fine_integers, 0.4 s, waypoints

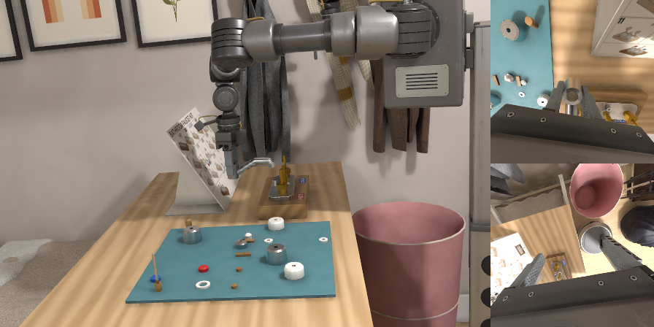R 380 -399 410, -1 0 -100, -97 -24 1, 110. L 568 130 153, 2 1 -100, 7 -100 -1, 31. Base. Camera -57 1492 575, 38 -89 -26, -92 -37 -10
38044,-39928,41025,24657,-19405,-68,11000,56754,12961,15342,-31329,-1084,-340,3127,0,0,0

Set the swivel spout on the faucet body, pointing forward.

38021,-39979,40996,24663,-19411,-65,11000,47180,-1454,16629,-31397,-1393,-66,2182,18,3,0
